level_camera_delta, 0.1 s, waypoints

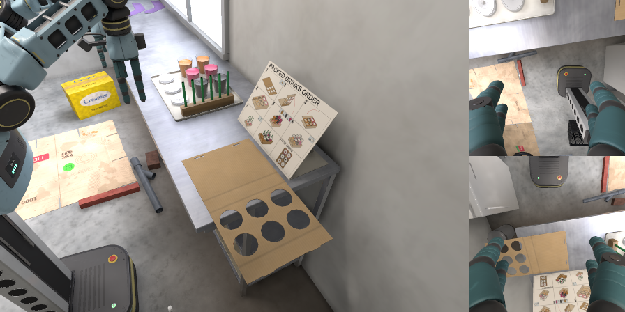R -260 380 650, 0 100 0, -31 0 95, 112, tips 19 -66 131, 19 66 131, -19 66 131, -19 -66 131. L -461 471 1009, 0 100 0, 31 0 -95, 112, tips 19 66 131, 19 -66 131, -19 -66 131, -19 66 131. Base. Camera 1698, 1 70 71, 100 -1 0

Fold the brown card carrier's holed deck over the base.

R501504497t500504500i500496500m500496500r500504500 L500499500t500497500i500503500m500503500r500496500
